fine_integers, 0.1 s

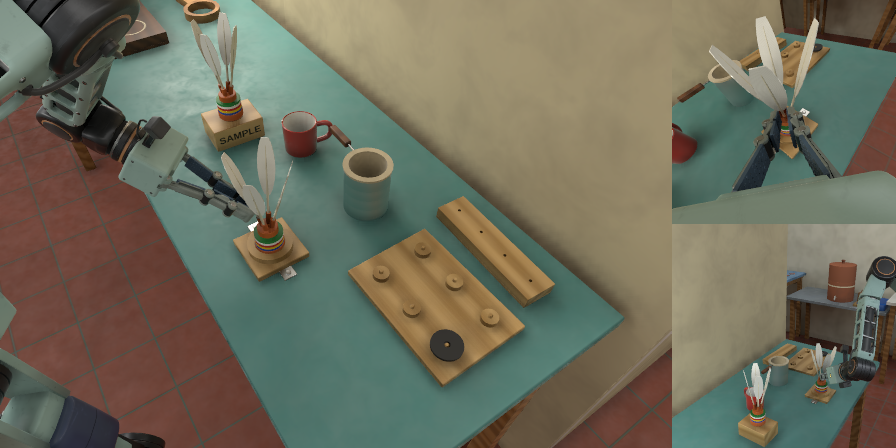R 312 416 110, 83 -8 -56, -6 -100 5, 13. Base. Camera 504 -118 693, -5 65 -75, 100 7 0
31242,41576,10979,27082,-386,14415,1297,0,0,0

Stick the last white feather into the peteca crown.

30438,41649,11379,27082,-385,14416,1300,-3,15,0
